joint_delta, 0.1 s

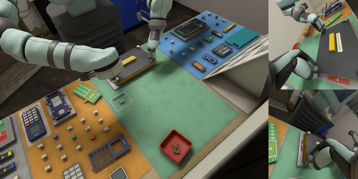R joints 75 36 -72 68 147 -103 -71, 475 -90 42, 0 1 -100, -82 58 1, 12, tips 13 22 104, 13 57 105, 6 37 58. L joints 70 55 -78 111 66 -52 51, 475 86 43, -2 1 -100, -70 72 2, 13, tips 13 -21 104, 13 -57 105, 5 -37 62. Torso joints 240. Base. Camera 863 -231 500, -53 29 -80, 57 81 -9

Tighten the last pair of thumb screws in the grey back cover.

R541424469419553304384499t500501500i500499500m500499504 L462448538544402237916497t500498500i500502500m500500500 B500500500
